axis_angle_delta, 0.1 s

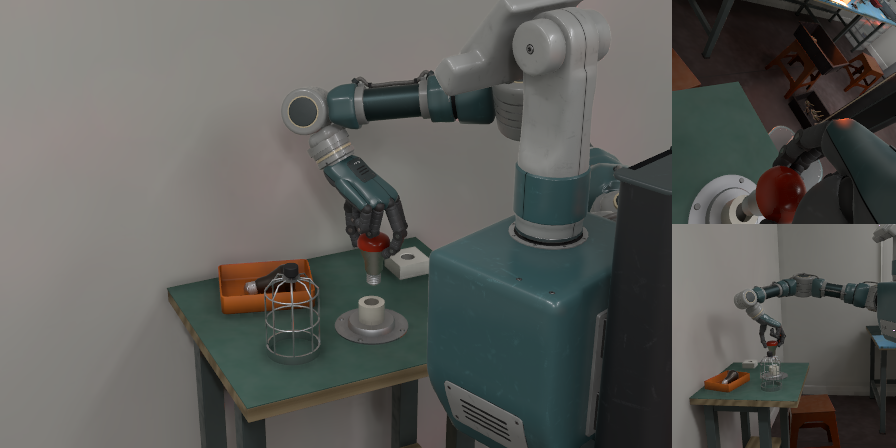R 516 -206 139, 0 0 -100, -98 -22 0, 41, tips 14 19 124, 24 75 125, 6 75 125, -10 42 56, -22 41 51. Camera -569 863 862, 67 -61 -41, -68 -73 -1

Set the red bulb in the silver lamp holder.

position: -0.3 0.6 -1.0; rotation: 0.00 0.03 1.00 17.5; gripper: 2.7; thumb: 0.1 1.5 -0.3; index: -0.2 -0.8 -0.1; middle: 0.0 -0.7 -0.2; ring: -0.1 0.0 0.1; little: 0.1 -0.1 0.1
